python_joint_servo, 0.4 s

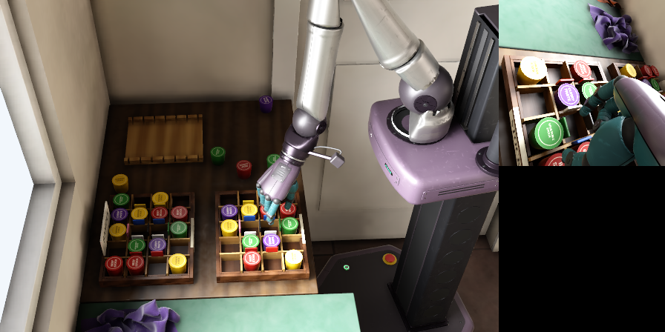R joints 24 40 18 136 -40 -25 -10, 394 48 80, 1 -1 -100, 79 61 0, 30, tips 16 16 124, 15 78 125, 7 44 71, -10 41 63, -21 39 57. Torso joints 764. Base. Camera 687 1018 1287, -15 -68 -72, -98 22 0
arm.servo_j([0.425, 0.695, 0.313, 2.373, -0.702, -0.438, -0.168])
arm.gripper.move(0.030)
arm.move_thumb(0.016, 0.016, 0.124)
arm.move_index(0.015, 0.078, 0.125)
arm.move_middle(0.007, 0.044, 0.071)
arm.move_ring(-0.010, 0.041, 0.063)
arm.move_little(-0.021, 0.039, 0.057)
torso.move(0.764)
base.move(0.000, 0.000, 0.000)

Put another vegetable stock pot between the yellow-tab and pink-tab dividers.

arm.servo_j([0.590, 0.761, 0.378, 2.125, -0.776, -0.253, 0.012])
arm.gripper.move(0.031)
arm.move_thumb(0.015, 0.015, 0.124)
arm.move_index(0.016, 0.078, 0.126)
arm.move_middle(0.007, 0.044, 0.074)
arm.move_ring(-0.010, 0.041, 0.066)
arm.move_little(-0.021, 0.039, 0.060)
